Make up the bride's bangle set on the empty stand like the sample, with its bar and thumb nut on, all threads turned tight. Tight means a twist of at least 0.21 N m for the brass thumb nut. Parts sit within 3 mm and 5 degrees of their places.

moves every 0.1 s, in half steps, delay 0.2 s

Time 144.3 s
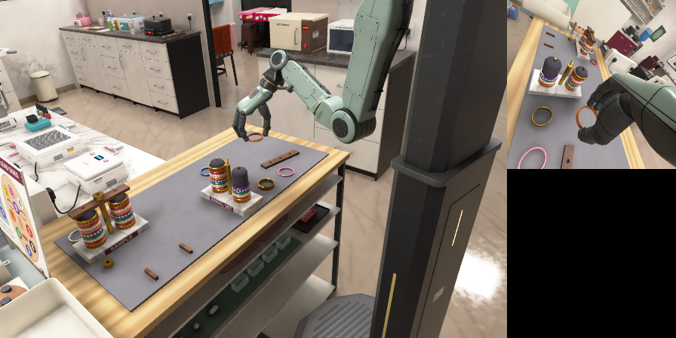C531 R489637534500600501406500467054t520515649i528587650m505589650r484581646e562608481

R475474402497468500500
R473478400497468500500
R473484400497470500500
R476498409497470500500
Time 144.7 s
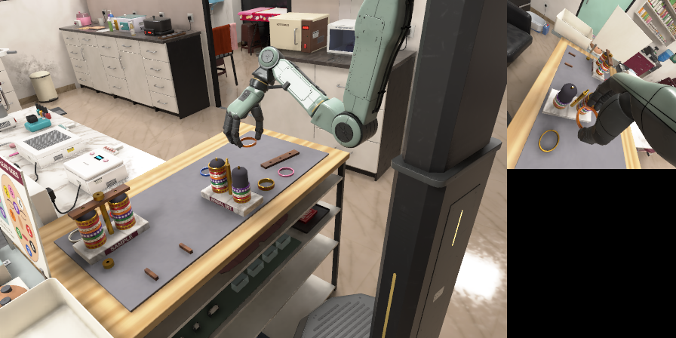C531 R484631512500600501416500446054t520515649i528587650m505589650r484581646e561609477

R481514421497470500500
R486524451497478500500
R494526478497486500500
R498516493499492501500
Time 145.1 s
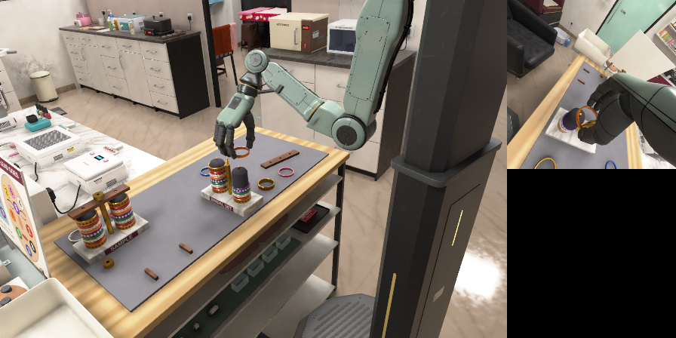C531 R479630493500600501431501428054t520515649i528587650m505589650r484581646e561609474

R499504499499498501500
R500500500
hold
R500502500
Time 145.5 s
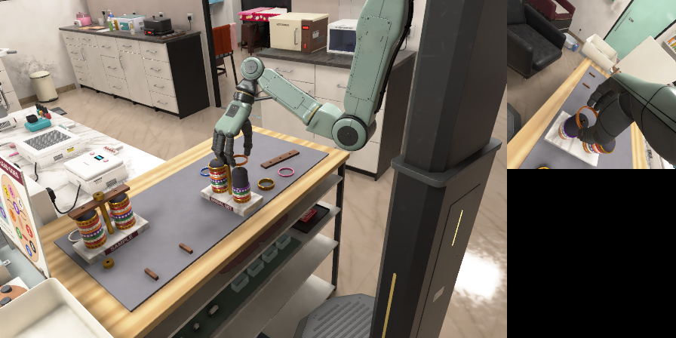C531 R478634490500600500436500423054t520515649i528587650m505589650r484581646e561609473

R499506499
R499514499501500501500i499496499
R499528499
R500540497
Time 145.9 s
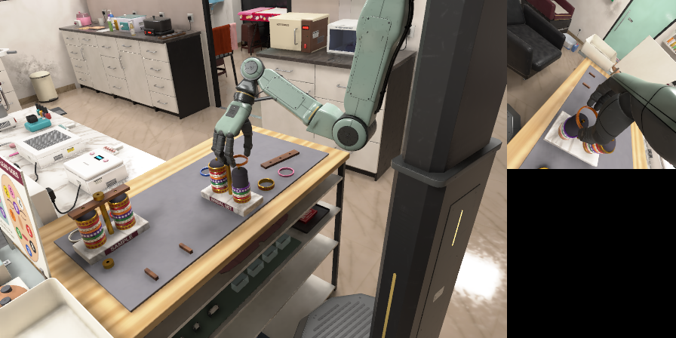C531 R478634490500600500436500424054t520515649i528587650m505589650r484581646e561609473

R500544500
R500546500
R500552500
R500554500
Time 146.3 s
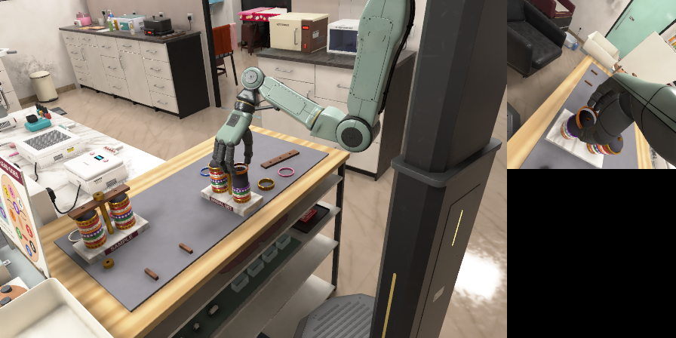C531 R478642489499600500436500424053t520515649i527587650m505588650r484581646e563609472

R500544500
R500528500
R500514500
hold
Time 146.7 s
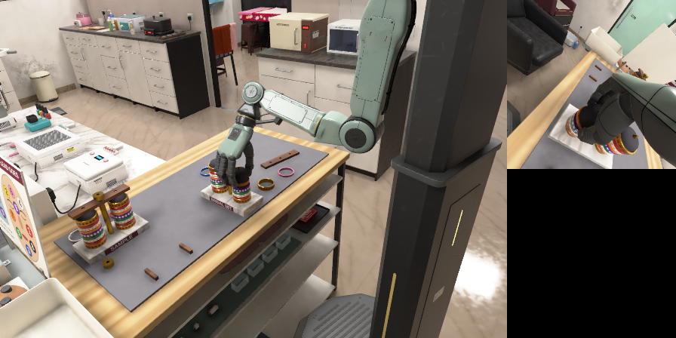C531 R478653489500600500436500423053t520515649i527587650m505588650r484581646e565609470

hold
Rt499505500i500497500m500498499
R500500500t500502500i500499500m500499500
R500498500t501500500i500500499m500501500
